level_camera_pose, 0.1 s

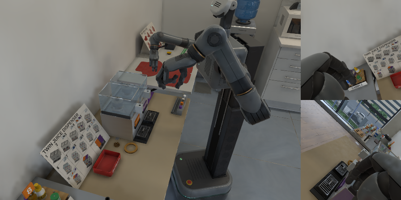R 42 793 1488, -2 99 -12, -11 -12 -99, 35, tips 17 21 124, 26 72 125, 6 72 125, -13 40 66. L 77 432 688, -9 100 0, 100 9 0, 34, tips 16 -21 123, 26 -72 125, 6 -72 124, -13 -40 67. Base. Camera 1115, 0 59 81, 100 -1 0
R510698622498599488489488401035t500500500i500500500m500500500r500500500 L519608422491600500600509500034t500500500i500500500m500500500r500500500 B500500500

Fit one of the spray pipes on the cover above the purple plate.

R521706625500599489497489401035i500501500 Li500500499r500500499
